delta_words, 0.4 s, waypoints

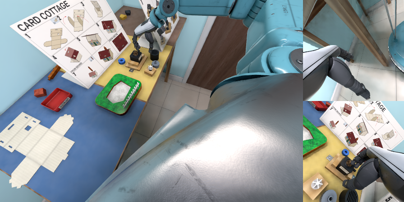R -39 356 487, 0 100 0, -93 0 36, 50, tips 15 14 124, 21 80 126, 4 79 125. L -247 729 -307, 0 100 0, 41 0 -91, 96, tips 15 12 123, 21 -106 124, 4 -106 125. Base. Camera 1236, 0 89 47, 100 0 0

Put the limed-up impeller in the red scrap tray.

R left 49 down 18 away 11 ccw 5 close 1t500500500i500500500m500500500 L right 0t500500500 B500500500
